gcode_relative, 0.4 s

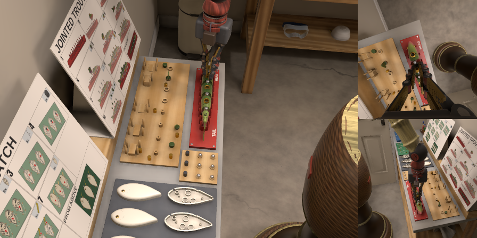R 533 -215 96, 0 -1 -100, -100 7 0, 9. Base. Camera 397 633 852, 17 -63 -76, -96 -28 2

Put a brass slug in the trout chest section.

G91 G1 X0.2 Y-0.2 Z-0.8 A0.0 B0.0 C0.0 S23.9
